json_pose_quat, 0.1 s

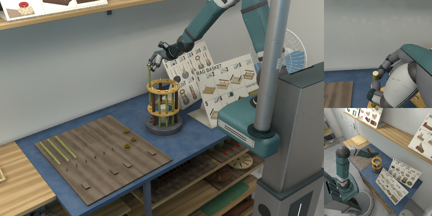R 585 218 1167, 22 57 -79, 94 -34 2, 0, tips 18 36 106, 20 55 108, 7 45 62. Base. Camera -671 948 1764, 74 -47 -48, -54 -84 -2
{"arm": {"position": [0.585, 0.218, 1.167], "rotation": [0.181, -0.772, -0.546, -0.270], "gripper": 0.000, "thumb": [0.018, 0.036, 0.106], "index": [0.020, 0.055, 0.108], "middle": [0.007, 0.045, 0.062]}, "base": [0.000, 0.000, 0.000]}

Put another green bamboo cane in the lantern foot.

{"arm": {"position": [0.585, 0.217, 1.162], "thumb": [0.020, 0.043, 0.102], "index": [0.020, 0.049, 0.104]}}
